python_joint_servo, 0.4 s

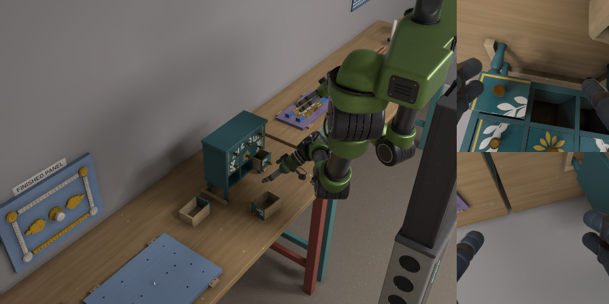R joints 23 -4 123 -17 -78 -97, 525 -385 290, 63 15 -76, 1 98 20, 96, tips 0 -57 145, 12 55 147, -12 56 146. L joints -54 18 62 -50 -94 -15, 512 -117 107, 68 -7 -73, 0 100 -9, 96, tips 0 57 145, 12 -56 147, -12 -56 147. Torso joints 837. Base. Camera -294 1188 1375, 49 -62 -61, -79 -61 -2
right.servo_j([0.399, -0.068, 2.145, -0.298, -1.355, -1.697])
right.gripper.move(0.096)
right.move_thumb(0.000, -0.057, 0.145)
right.move_index(0.012, 0.055, 0.147)
right.move_middle(-0.012, 0.056, 0.146)
left.servo_j([-0.951, 0.312, 1.088, -0.868, -1.641, -0.258])
left.gripper.move(0.096)
left.move_thumb(0.000, 0.057, 0.145)
left.move_index(0.012, -0.056, 0.147)
left.move_middle(-0.012, -0.056, 0.147)
torso.move(0.837)
base.move(0.000, 0.000, 0.000)

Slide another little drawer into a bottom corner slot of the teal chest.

right.servo_j([0.400, -0.068, 2.144, -0.297, -1.354, -1.697])
right.move_index(0.012, 0.056, 0.147)
left.servo_j([-0.876, 0.335, 1.037, -0.884, -1.569, -0.283])
left.move_thumb(0.000, 0.056, 0.145)
